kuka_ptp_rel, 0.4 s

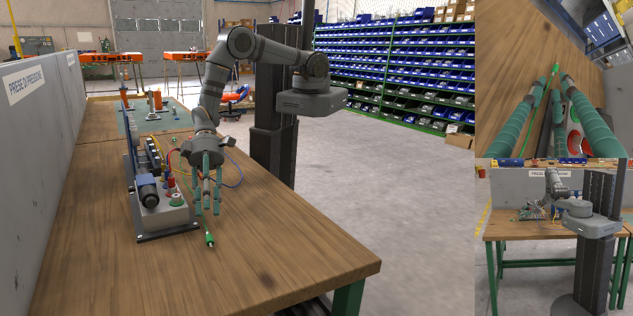R joints 72 44 67 95 83 59 -84, 105 -675 50, 55 -61 -57, 39 -42 82, 36. Torso joints 752. Base. Camera 553 -1135 432, -57 74 -36, 80 61 -1

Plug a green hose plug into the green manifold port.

PTP_REL {A1 2.42, A2 -7.35, A3 4.79, A4 -10.07, A5 -2.57, A6 -1.37, A7 7.29}
GRIP(24.5)
